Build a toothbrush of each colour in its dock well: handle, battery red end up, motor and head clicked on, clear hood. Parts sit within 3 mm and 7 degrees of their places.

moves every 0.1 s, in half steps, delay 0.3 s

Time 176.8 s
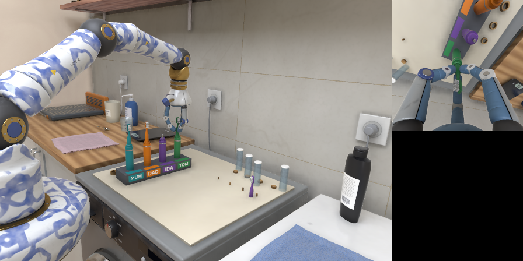C515 R484568517499600506443494582011t500487645i512507646m487507646e435493450

Rt500498501i503501501
hold
hold
R500482500
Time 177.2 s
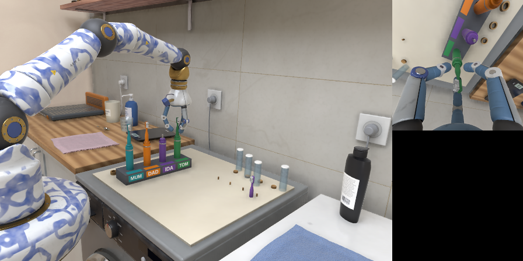C515 R484568517499600506443494582031t500476646i520512646m480511647e435493450

R500464500
R502444499
R502432499500502500500
R509434491500506500500
R519448480500514500500
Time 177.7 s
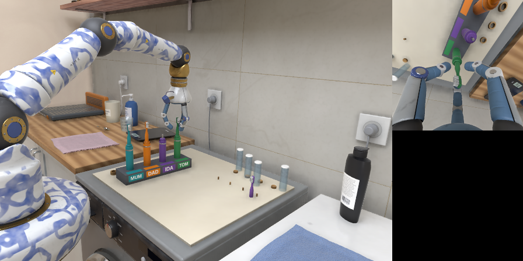C515 R484563517499600506443494582031t500476647i521512647m480511647e435492449

R542472461498532501500
R561494441496548502500
R573514429496558502500
R576522426498560501500e519492485
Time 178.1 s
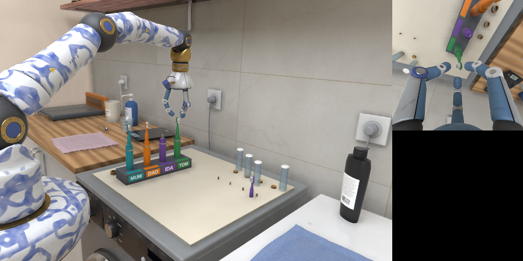C515 R487551514499600507449494586031t500476647i521512647m480511647e437489446

R576528426498560501500e523500487
R577534428498560501500e528506489
R577538428496560502500
R575538428496560502500
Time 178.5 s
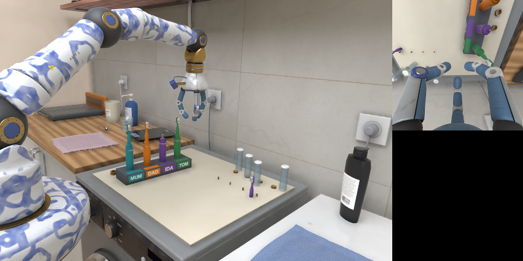C515 R504554498500600505493495600031t500476647i521512647m480511647e442487443

R573540429496558502500
R573542429498558501500
R573546429497558499500
R571546430497558499500
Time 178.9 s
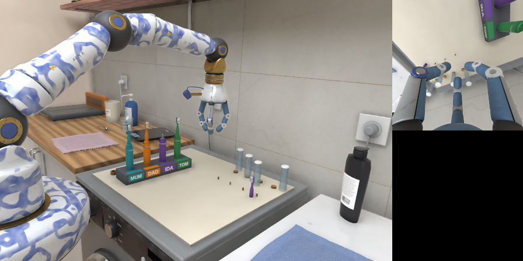C515 R518561485500600503531497595031t500476647i521512647m480511647e450491440

R570546433498556501500
R568548436498552501500
R559546442498544501500
R545540455497536499500
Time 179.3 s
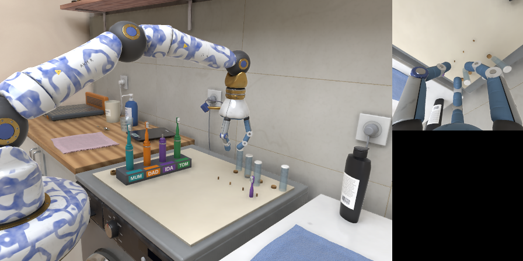C515 R533571470500600502567499574031t500476647i521512647m480511647e460498436

R529534471499524498500
R514528487500512500500
R505516496
hold
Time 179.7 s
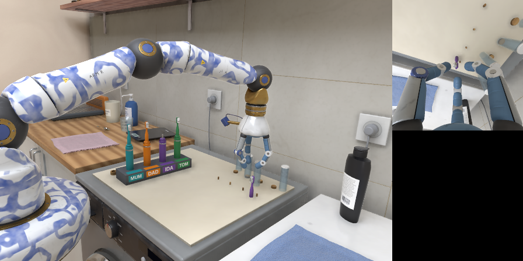C515 R544580459500600500586500550031t500476647i521512647m480511647e468507433

hold
hold
hold
hold
R498524501e493512510
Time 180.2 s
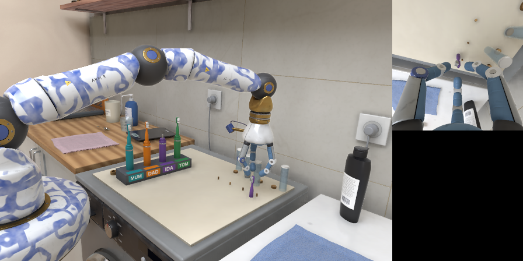C515 R545583458499600500588500548031t500476647i521512647m480511647e469508432

R496548502
R496562502
R499558498
R499546498
R500530500
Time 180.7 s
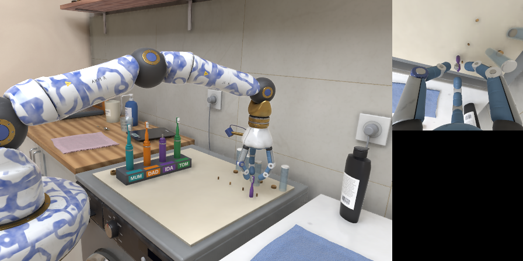C515 R545590459499600500588500548031t500476647i521512647m480511647e469512434

R499516498
R499506498
hold
Rt500503500i497498500m503499500
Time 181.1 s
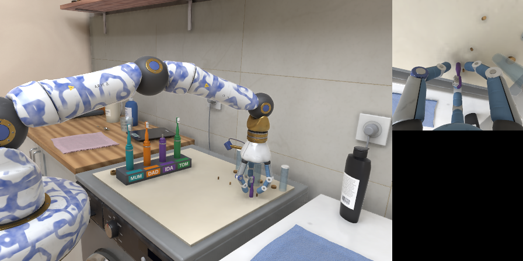C515 R545598458499600500588500548031t500476647i521512647m480511647e470515435

Rt500505500i495497500m504498500
Rt500505500m505497500
Rt500505500i495497500m504497500
Rt500505500i495497500m505497500
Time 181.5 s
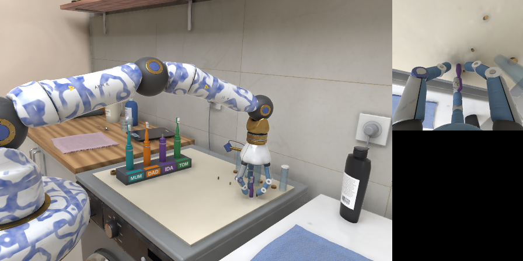C515 R545599458500600500588500548027t500479647i519511647m482511647e470515435

Rt500505500i495497500m505497500
Rt500505500i495497500m505497500
Rt500505500i495497500m505497500
Rt500505500i495497500m505497500
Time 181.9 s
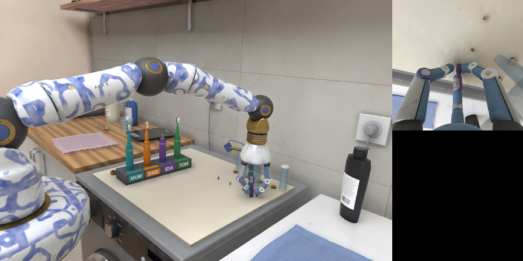C515 R545599458500600500588500548014t500485647i513507647m487507647e470515435

Rt500506496i490495494m509495494
Rt500518488i476486481m524486481
Rt500528479i465480466m535480466
Rt500530478i463479464m537480464
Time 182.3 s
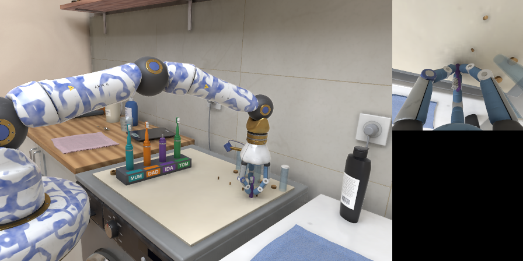C515 R545598458500600500588500548008t500488647i511506648m490506648e470515435

hold
hold
R500482500i464479464m536480465
R497464503500498500500t500528480
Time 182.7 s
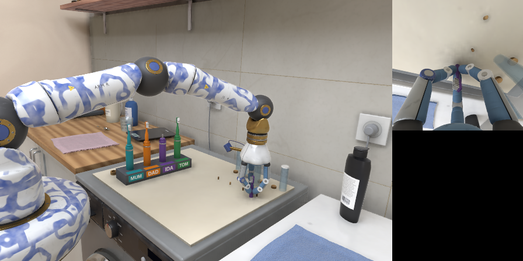C515 R545599458500600500588500548005t500490645i509505646m491505646e470515435

R480456514500486500500
R459456525500472500500
R438452542500458500500
R424448550500448500500
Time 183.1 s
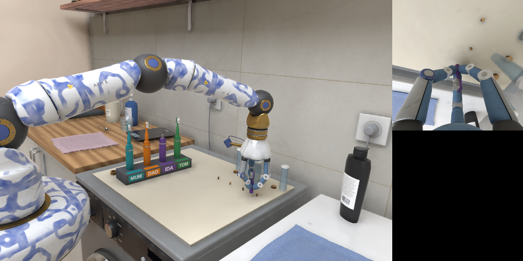C515 R543593459500600500586500551005t500490645i509505646m491505646e468511435

R417448553499444503500e436442525
R416448556499442503500
R414450557501442502500
R414452557501440502500
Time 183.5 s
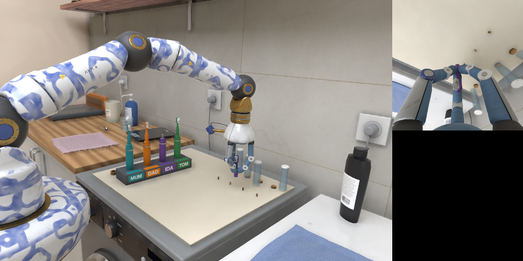C515 R526581470500600500559500580005t500490645i509505646m491505646e456498440

R413454555499440503500
R414456557499440503500
R412458558499442503500
R412458558501440502500e450474505
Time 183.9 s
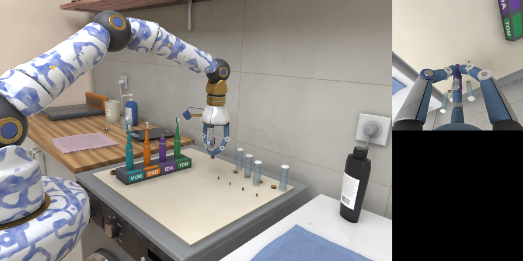C515 R510573481499600500525500597005t500490645i509505646m491505646e444487441

R412460558501440502500e452478505
R412462558501440502500
R414466557501442502500
R418472555501444502500
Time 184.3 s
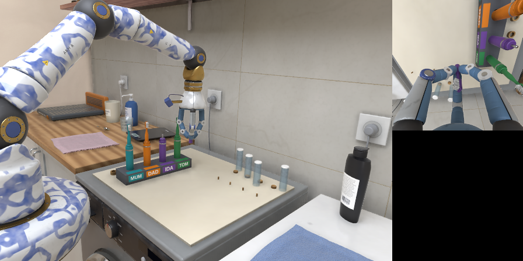C515 R492564493499600500482500598005t500490645i509505646m491505646e433481442

R429486548500452500500
R446498536500462500500
R470512520501478502500
R488520508501490502500m536481465
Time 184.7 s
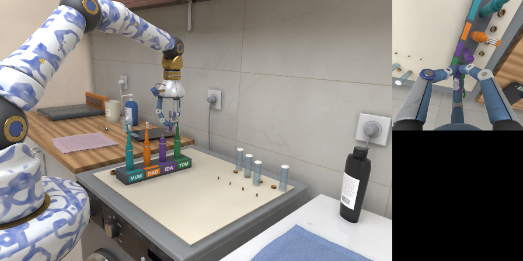C515 R475559504499600499445500584005t500490645i509505646m491505646e427479443

R498516501
hold
hold
hold
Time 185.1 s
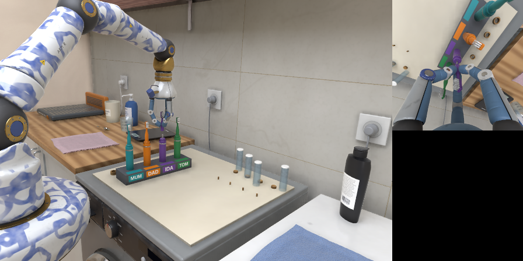C515 R471561507498600499436500577005t500490645i509505646m491505646e426480444

R502502499
R502506499499500503500
R503508501
R503510501500500504500
R501512502
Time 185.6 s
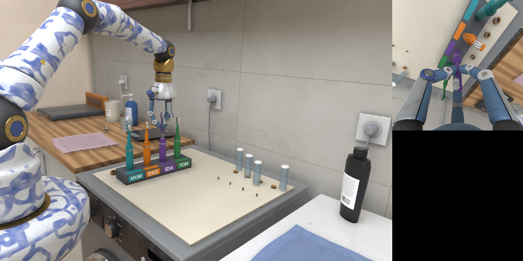C515 R471562507498600499437499577005t500490645i509505646m491505646e426480444

R500512500
R500510500
R500510500
R500512500
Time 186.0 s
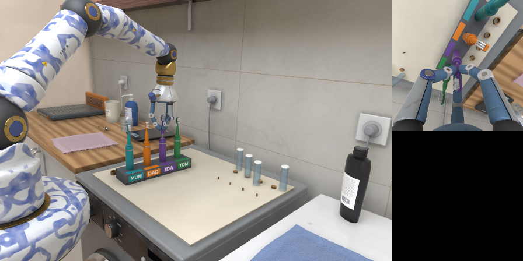C515 R471565507496600499436498577005t500490645i509505646m491505646e427482445

R500512500
R500512500
R499514498
R499516498
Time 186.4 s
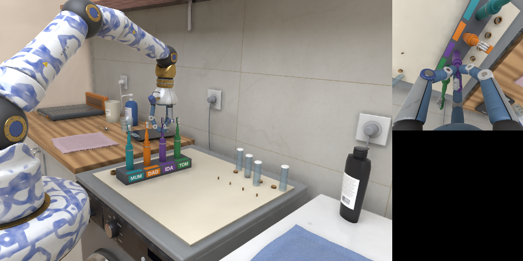C515 R471567507496600499437498577005t500490645i509505646m491505646e428482445

R500514500
R500516500
R500522500
R499526498t500527481i464478463m536482466
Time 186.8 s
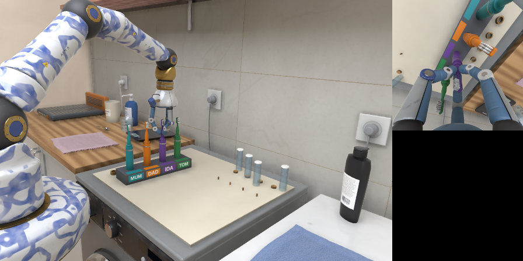C515 R471568507496600499437498577005t500490645i510506646m491505646e428482445

R499530498t500528480i464479465m535480466
R500534500
R498538501
R502502504500500500500
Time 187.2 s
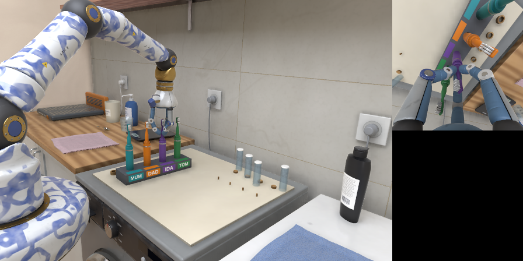C515 R471569507496600500437498577005t500490645i510506646m491505645e428482445

R501502502498500501500
hold
hold
hold
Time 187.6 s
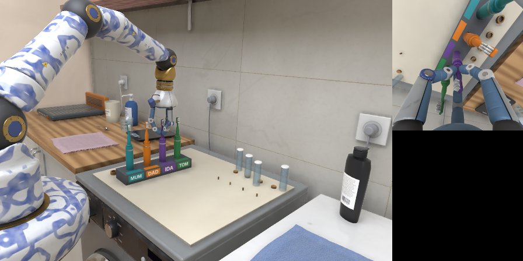C515 R472568508496600500437498577005t500490644i510506646m491505645e428482445

hold
R497500499498500501500
R497496499
R500494500
R500492500
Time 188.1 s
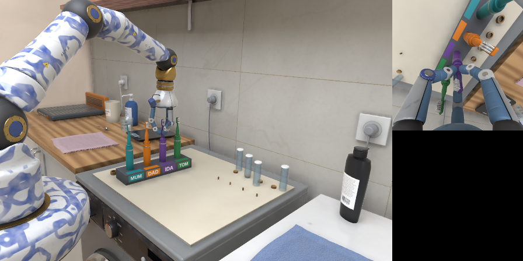C515 R471568507496600499437498577005t500490644i510506646m491505645e428482445

R500492500
R500496500
hold
hold
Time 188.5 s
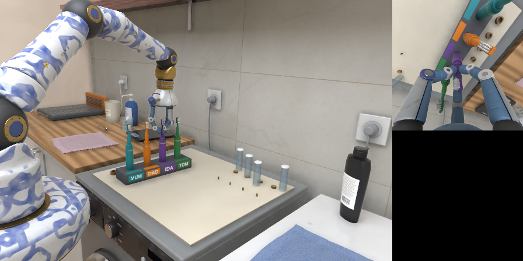C515 R471567507496600499437498577005t500490645i510506646m491505645e428482445

R500504500
R500506500t500522486i471483476m529484476
Rt500508496i489493494m511494494
R499502498t500499500i500500501m499500500
Rt500499500i501501500m499500500
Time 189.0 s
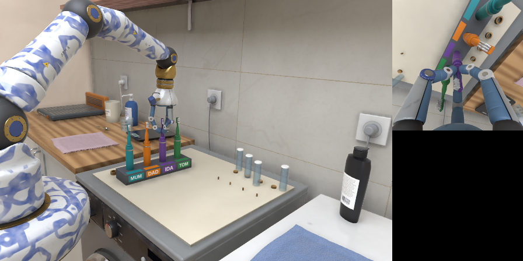C515 R471568507496600499437498577005t500490645i510506646m491505645e428482445

R500500500t500499499i501501499m499501499
Rt500499499i501501499m499501499
Rt500494499i505503499m495503499
Rt500488501i510505500m490506500
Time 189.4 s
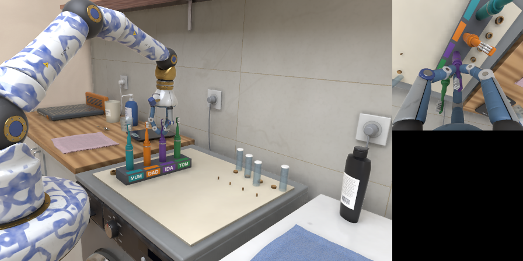C515 R471568507496600499437498577010t500488645i512507647m489506646e428482445

Rt500491502i508504500m492505501
hold
Rt500499501
hold
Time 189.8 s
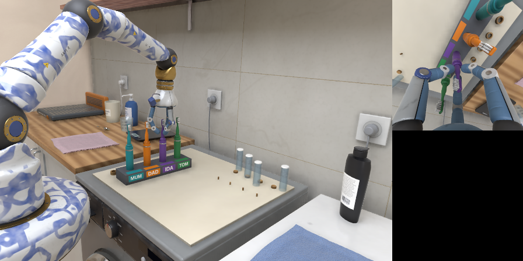C515 R471568507496600499437498577025t500479645i518510646m483510645e428482445

hold
R500484500
R500466500
R500444500
R502432499
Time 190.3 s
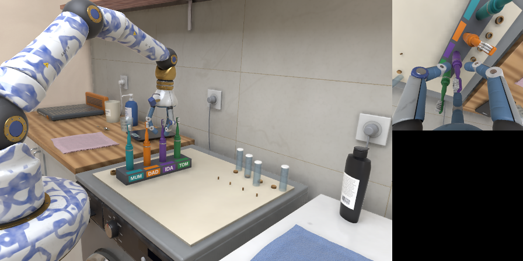C515 R471568507496600499437498577031t500477647i521512646m480512646e428482445

R511434499501498497500
R522446501502498495500t500497500i502502500m497502500
R550466504504494489500t500494500i505503500m495503500
R579486504504490485500t500494500
